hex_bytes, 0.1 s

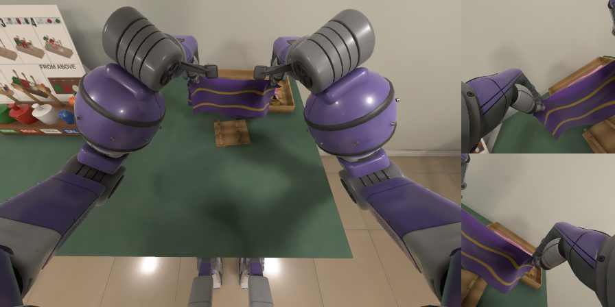R 114 252 377, 1 93 37, 2 -37 93, 0, tips 14 37 125, 19 50 125, 5 50 126, -12 47 122. L -93 252 383, 0 93 37, -2 37 -93, 0, tips 16 -39 125, 19 -53 126, 5 -49 126, -13 -47 122. Base. Head 0 60. Camera 451, 0 87 50, 100 0 0

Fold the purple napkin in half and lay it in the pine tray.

7CD8908397ED7F381BFFF80080080080080080080080080080080080082676E82F8237F97FFFF1800800800800800800800800800800800800800800800800800
